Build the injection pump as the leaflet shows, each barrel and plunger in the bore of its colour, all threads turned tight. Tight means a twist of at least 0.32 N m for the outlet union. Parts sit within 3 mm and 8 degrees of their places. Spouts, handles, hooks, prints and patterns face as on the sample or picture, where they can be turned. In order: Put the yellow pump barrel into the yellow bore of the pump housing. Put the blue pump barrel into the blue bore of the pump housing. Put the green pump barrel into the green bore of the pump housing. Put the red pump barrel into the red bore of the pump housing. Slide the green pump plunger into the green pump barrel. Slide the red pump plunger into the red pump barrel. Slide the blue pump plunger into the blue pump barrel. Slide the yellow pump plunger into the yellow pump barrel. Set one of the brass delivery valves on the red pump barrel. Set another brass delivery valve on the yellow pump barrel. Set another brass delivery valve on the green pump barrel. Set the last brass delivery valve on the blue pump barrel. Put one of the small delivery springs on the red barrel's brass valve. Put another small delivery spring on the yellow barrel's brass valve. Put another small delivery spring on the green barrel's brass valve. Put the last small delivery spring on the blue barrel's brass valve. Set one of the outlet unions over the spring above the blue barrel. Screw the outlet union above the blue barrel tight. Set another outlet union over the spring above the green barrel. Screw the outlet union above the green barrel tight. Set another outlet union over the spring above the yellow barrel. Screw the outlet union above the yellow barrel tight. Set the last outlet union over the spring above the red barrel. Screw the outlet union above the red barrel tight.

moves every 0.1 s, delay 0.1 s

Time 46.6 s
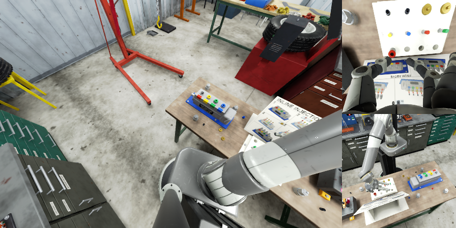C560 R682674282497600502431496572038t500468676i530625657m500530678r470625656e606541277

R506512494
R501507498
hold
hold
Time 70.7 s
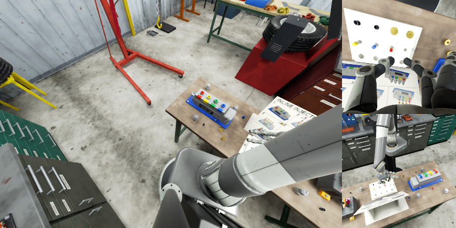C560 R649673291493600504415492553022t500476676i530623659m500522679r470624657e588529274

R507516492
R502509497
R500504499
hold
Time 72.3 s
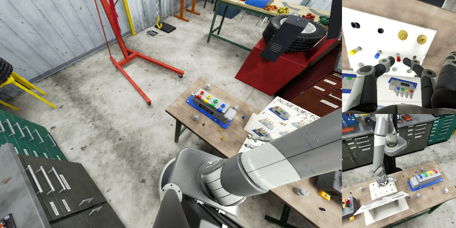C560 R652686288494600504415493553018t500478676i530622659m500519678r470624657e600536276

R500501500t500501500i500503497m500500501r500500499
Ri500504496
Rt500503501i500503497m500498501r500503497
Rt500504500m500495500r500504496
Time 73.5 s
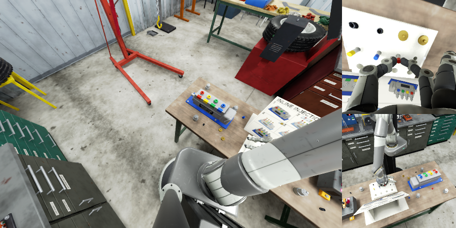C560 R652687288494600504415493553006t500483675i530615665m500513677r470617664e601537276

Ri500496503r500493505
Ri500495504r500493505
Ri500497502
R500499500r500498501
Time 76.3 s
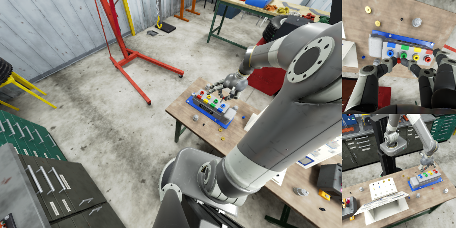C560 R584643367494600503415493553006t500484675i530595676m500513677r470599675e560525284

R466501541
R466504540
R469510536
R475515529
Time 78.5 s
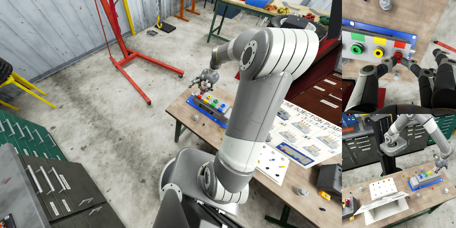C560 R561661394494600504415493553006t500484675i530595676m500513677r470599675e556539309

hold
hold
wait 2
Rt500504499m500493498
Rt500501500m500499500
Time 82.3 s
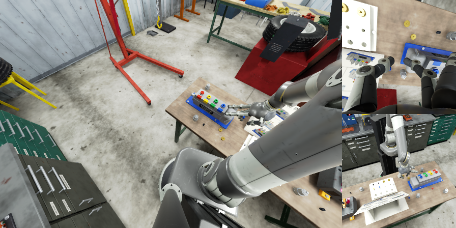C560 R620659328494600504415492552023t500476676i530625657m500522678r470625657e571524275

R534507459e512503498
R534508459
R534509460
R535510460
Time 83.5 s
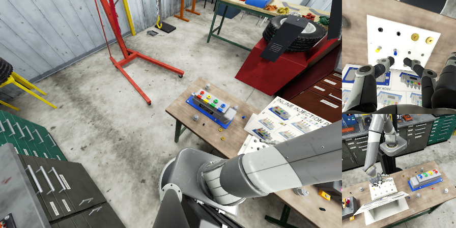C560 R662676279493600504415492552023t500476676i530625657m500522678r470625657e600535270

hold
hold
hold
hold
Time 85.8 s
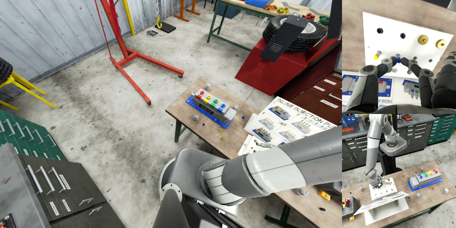C560 R663687278494600504415493553008t500483676i530623659m500514678r470621661e607540270

Rt500508497i500492507m500486494r500493506
Rt500509497i500493506r500493505
Ri500495504r500495503
R500500500i500495503r500496503
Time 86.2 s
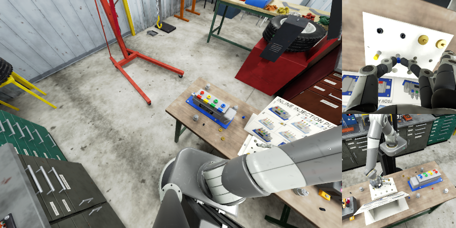C560 R663687278494600504415493553006t500483675i530613667m500513677r470612667e607540270

Ri500497502r500493504
hold
R500497500i500495503r500496502
R500491500i500496502r500495502
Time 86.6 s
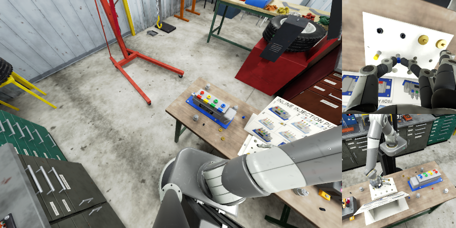C560 R663687278494600504415493553006t500483675i530609669m500513677r470604672e607540270

R497482502r500494503
R493473507i500496502r500494503
R487469517i500495503r500494503
R480469528
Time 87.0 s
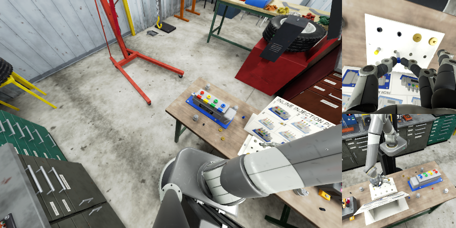C560 R661678280494600504415493553006t500484675i530604672m500513677r470599675e602536269

R473473535
R470476538
R470479539
R470481539
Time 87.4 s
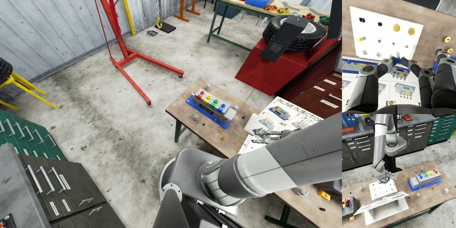C560 R649666296495600504415493553006t500484675i530600675m500513677r470596676e588528270

R470482539
R470483540
R469484541
R469485540
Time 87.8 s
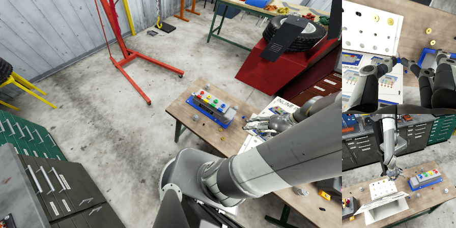C560 R636658313495600504415494553006t500484675i530600675m500513677r470596676e577525271

R469485540
R469485540
R469485540
R469486541
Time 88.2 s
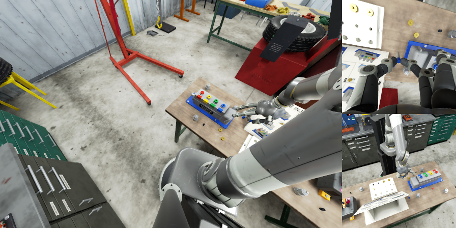C560 R622652331495600504415494553006t500484675i530600675m500513677r470596676e570523272

R469487541
R468488541
R469490540
R471493538
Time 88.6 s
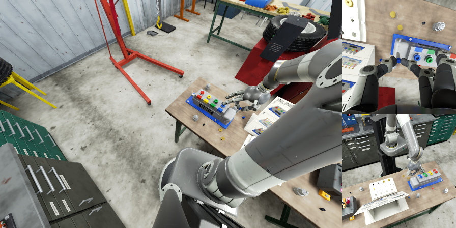C560 R607646349494600504415493553006t500484675i530600675m500513677r470596676e567523276

R474500534
R478508528
R484512520
R491512511
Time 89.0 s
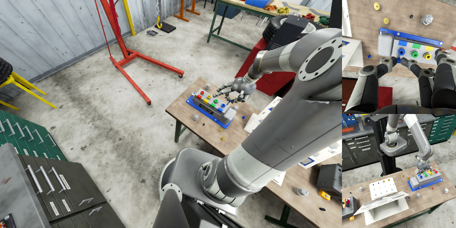C560 R597647363494600503415494553006t500484675i530600675m500513677r470596676e566526283

R496509504
hold
hold
hold
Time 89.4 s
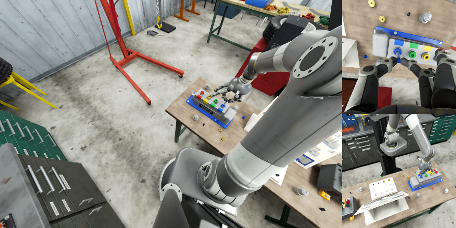C560 R595651365494600504415493553006t500484675i530600675m500513677r470596676e567527286

hold
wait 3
R501503501
R501507502
R500509502
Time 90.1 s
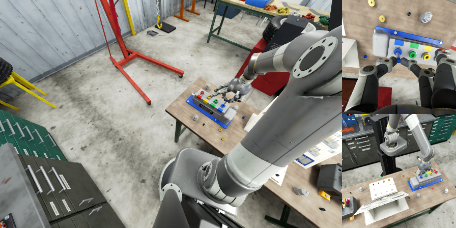C560 R595651365494600504415493553006t500484675i530600675m500513677r470596676e567527287

R500509500
R500515499
R500520500
R500519500
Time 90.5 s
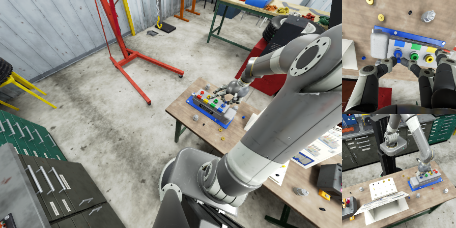C560 R595657365494600504415493553006t500484675i530600675m500513677r470596676e569528289

R500513500
R500506499
hold
R500500500
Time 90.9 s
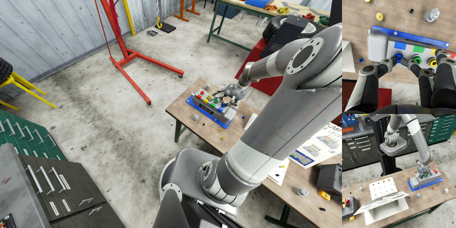C560 R595662365494600504415493553006t500484675i530600675m500513677r470596676e570530292

hold
Rt500506497m500490496r500499500
Rt500502499m500497499
Rt500499500m500501500r500501500
Rt500498500m500502500r500501500
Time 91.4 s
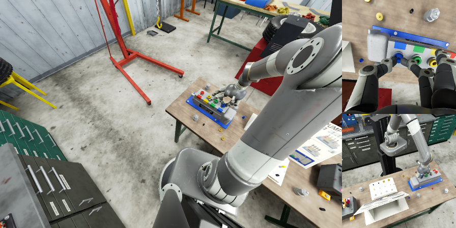C560 R595662365494600504415493553006t500483675i530600675m500513677r470595676e570530292

Rt500497500m500503500
Rt500496500m500503500
Rt500497500i500502499m500503500r500502499
Ri500513492m500503500r500515492
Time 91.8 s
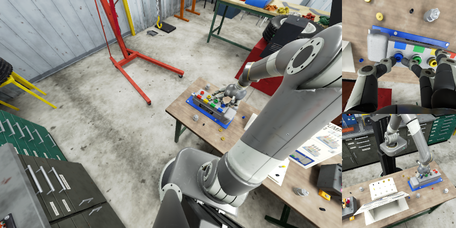C560 R595662365494600504415493553012t500480676i530600675m500516678r470596676e570530292

Ri500518488r500517490
Rt500499500i500517488m500502500r500516490
Ri500511491r500513490
Ri500508493r500512490
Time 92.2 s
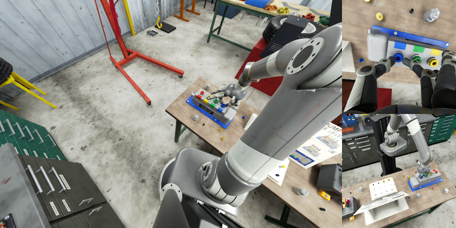C560 R595662365494600504415493553017t500478676i530615665m500519678r470611668e570530292

Ri500506495r500510492
hold
hold
hold
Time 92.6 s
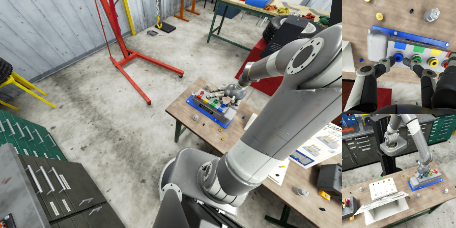C560 R595662365494600504415493553018t500478676i530624657m500520678r470624657e570530292

R500495500
R501490498t500498500m500502500
R505488490
R511488480
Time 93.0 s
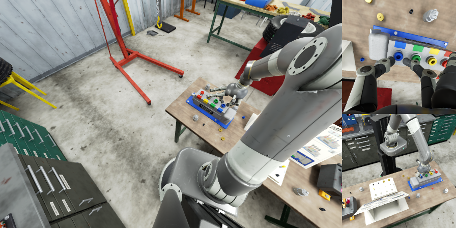C560 R595660364494600504415493553020t500477676i530624657m500521678r470624657e570529291

R519488470
R524490461
R528495458
R530499459
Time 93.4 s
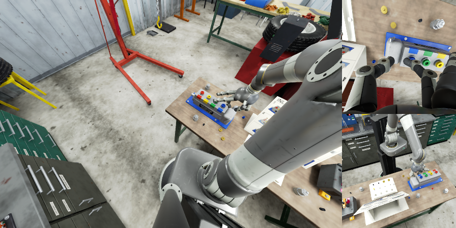C560 R605655350494600504415493552022t500476676i530624657m500522678r470624657e569525282

R532502460
R532504460
R532505460
R533505461
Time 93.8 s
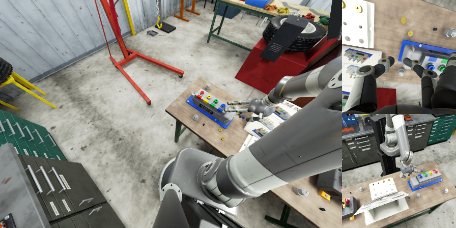C560 R619656332494600504415492552022t500476676i530624657m500522678r470624657e571524274

R533506461
R534507460
R533507461
R533506461e513504499
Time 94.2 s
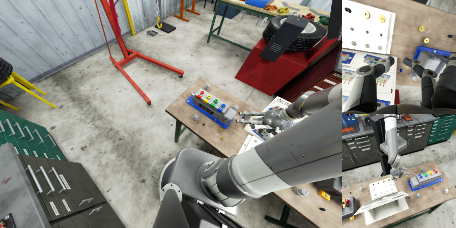C560 R634659315494600504415492552022t500476676i530624657m500522678r470624657e576524271

R533507461
R533508462
R534508461
R534509461
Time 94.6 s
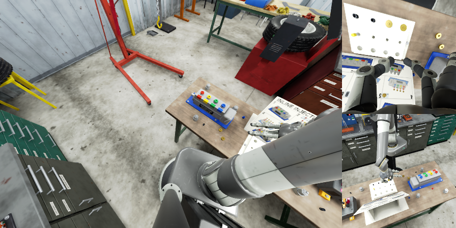C560 R649662297494600504415492552022t500476676i530624657m500522678r470624657e583526270

R533511462
R533513463
R532515463
R531517464
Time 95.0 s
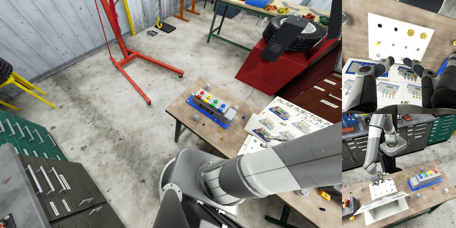C560 R663667281493600504415492552022t500476676i530624657m500522678r470624657e594531268

R526521469
R520523476e525515488
R512519487e518511487
R505512495e510506492
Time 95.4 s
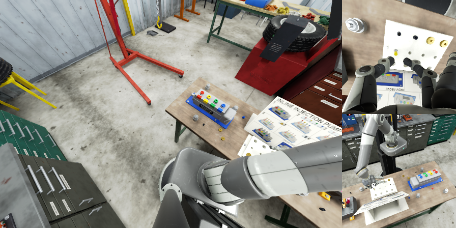C560 R674677268493600504415492553022t500476676i530624657m500522678r470624657e607538263

R500506499e503502497
Re500500499
hold
hold
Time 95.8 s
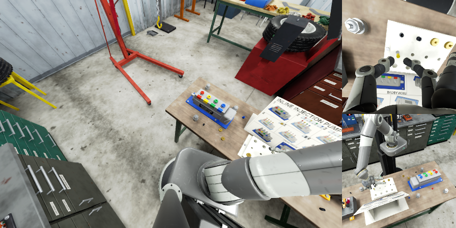C560 R675679268494600504415493552022t500476676i530624657m500522678r470624657e610540261

R500500500
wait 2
R500503500
R500508501
R500514501e508506497
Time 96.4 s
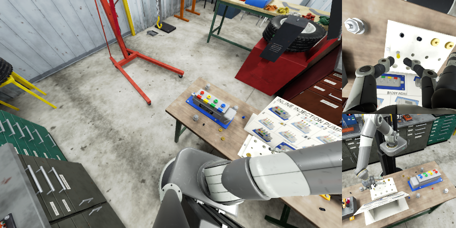C560 R675680268494600504415493552022t500476676i530624657m500522678r470624657e610540261

R500517501t500503500m500497500e510508493
R500514500t500502499m500497499r500499501e508507494
R500509500t500503500m500498500r500500499
Rt500502499m500497499r500499500
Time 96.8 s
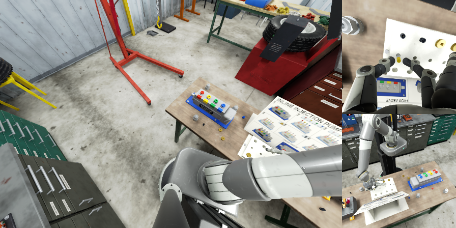C560 R675686268494600504415493553018t500478675i530624657m500520677r470624657e614543260

R500501500t500505499i500496503m500492498r500495504
Rt500504501i500500499m500497501r500501499
Rt500503501i500501499m500498501r500502499
Rt500503501m500499502
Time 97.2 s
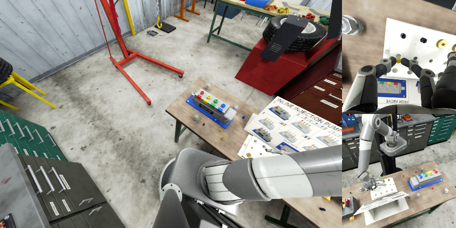C560 R675687268494600504415493553010t500481675i530622659m500515677r470622659e614544259

Rt500504500m500496500
Rt500505500m500495500
Rt500503499i500499501m500496498r500499501
Rt500505497i500494505m500490495r500495504
Rt500509496i500493506m500485493r500493506
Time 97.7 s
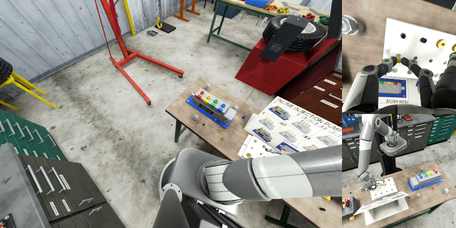C560 R675687268494600504415493553007t500484676i530624657m500515679r470625657e614544259

Ri500492506r500493506
Ri500492506r500492506
Ri500492506r500492506
Ri500492505r500492506
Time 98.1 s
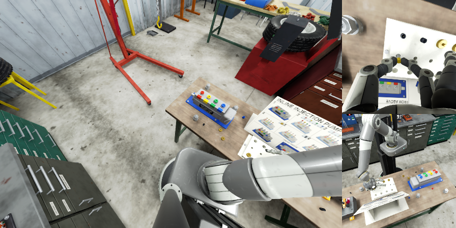C560 R675687268494600504415493553006t500484676i530616664m500513677r470617663e614544259

Ri500492505r500492505
R500498500i500492505r500492505
R500493500i500492505r500493504
R499487501i500492505r500493504
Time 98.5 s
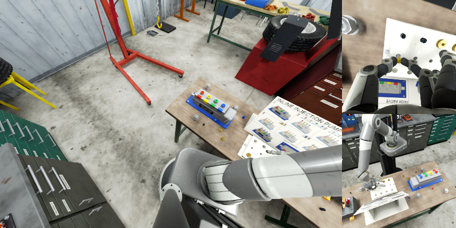C560 R675687268494600504415493553006t500484676i530607670m500513677r470607670e614543259

R494477506i500492504r500494503
R488469513
R479469524r500496502
R472473533i500497501r500496502
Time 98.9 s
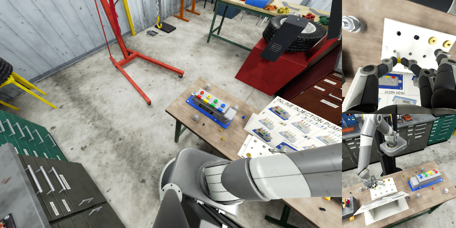C560 R672677271494600504415493552006t500484676i530597675m500513677r470600674e607538260

R468478538
R467481539
R466483539
R466485540
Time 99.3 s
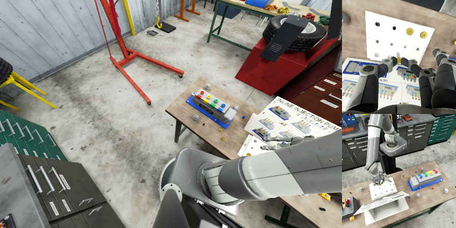C560 R659667287495600504415494553006t500484676i530594676m500513677r470596676e594530264

R466486540
R465487540
R465487540
R465488540
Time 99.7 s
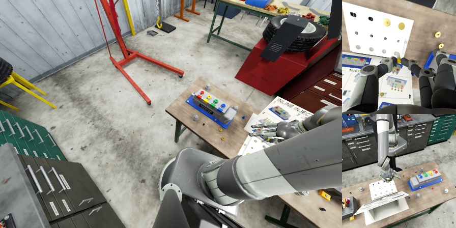C560 R643661304495600504415494553006t500484676i530594676m500513677r470596676e582525267

R466487541
R466488540
R465488540
R465489540
